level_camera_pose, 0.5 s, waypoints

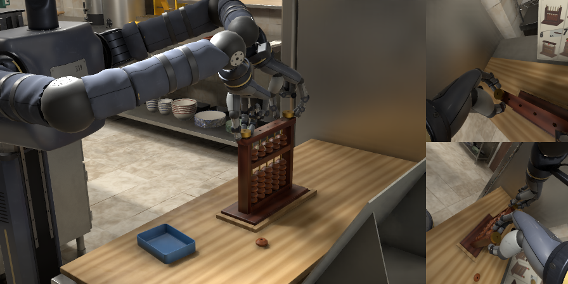R 55 384 1131, 0 100 -1, 46 1 89, 35, tips 15 21 124, 24 72 126, 6 71 125, -10 41 64, -22 40 57. L 168 383 1266, -1 100 1, -98 0 -22, 35, tips 15 -21 124, 24 -72 125, 6 -71 125, -10 -40 65, -22 -40 57. Base. Camera 614, -1 34 94, 100 3 0
R514596533500600499546501589035t500500500i500500500m500500500r500500500l500500500 L542596566499600501402500478035t500500500i500500500m500500500r500500500l500500500 B500500500

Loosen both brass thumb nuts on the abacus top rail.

R514596533499600500598501520036m499500500r500499501l500499502 L542596567500600500423499564036i500501500l500500502
